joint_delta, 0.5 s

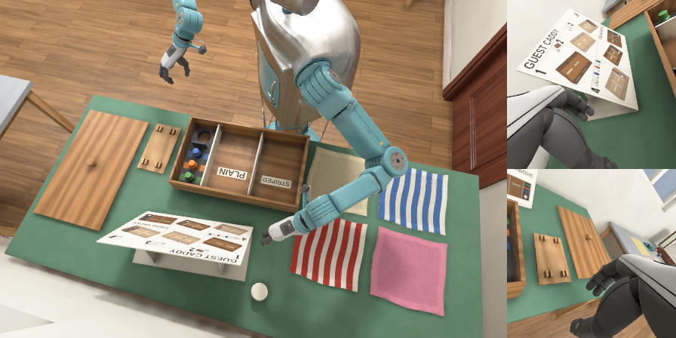R joints 115 43 -104 131 60 -76 88, 455 -130 213, 0 0 -100, 100 9 0, 50, tips 15 15 124, 21 79 126, 4 79 126. L joints -40 51 62 117 75 -69 -7, 322 547 141, 1 -1 -100, -100 -4 -1, 76, tips 15 -1 124, 21 -92 125, 4 -93 125. Torso joints 290. Base. Camera 415 665 1063, -10 -36 -93, -93 36 -4

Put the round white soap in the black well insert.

R500500500500500500500501t500500500i500500500m500500500 L590612384245587585339501t500500500i500500500m500500500 B500500500
